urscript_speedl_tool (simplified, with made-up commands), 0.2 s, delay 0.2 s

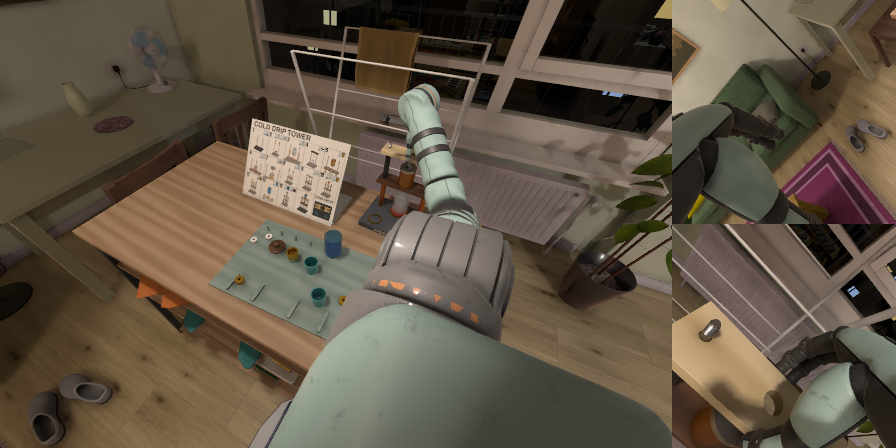R 227 436 712, 0 100 -1, 51 0 86, 52, tips 13 6 104, 20 71 105, 6 71 105. L -562 171 -152, 0 100 0, 89 0 -45, 81, tips 13 10 103, 18 -89 104, 3 -90 105. Base. Head -63 46. Camera 698, 0 72 69, 100 0 0

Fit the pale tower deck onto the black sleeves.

right: speedl(in_tool([0.000, -0.003, -0.030, 0.00, 0.00, 0.00]), a=5)
right: rq_move(61)
right: set_thumb([0.000, -0.024, 0.000])
right: set_index([0.000, 0.022, 0.000])
right: set_middle([0.000, 0.022, 0.000])
left: speedl(in_tool([0.000, 0.000, 0.000, 0.00, 0.00, 0.00]), a=5)
left: rq_move(0)
left: set_thumb([0.000, 0.000, 0.000])
left: set_index([0.000, 0.000, 0.000])
left: set_middle([0.000, 0.000, 0.000])
set_base([0.000, 0.000, 0.00])
set_head([0.00, 0.00])
